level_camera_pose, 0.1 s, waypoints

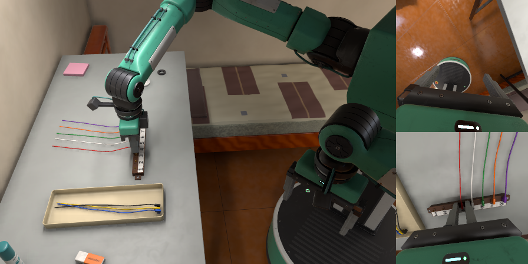R -174 671 655, 0 100 1, -8 -1 100, 16. L 232 552 366, 0 100 0, -76 0 65, 110. Camera 702, 0 69 73, 100 -1 0
R456668414500600501492499600016 L558638341500600500424500565110

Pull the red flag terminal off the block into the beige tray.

R456668414500600500492500600000
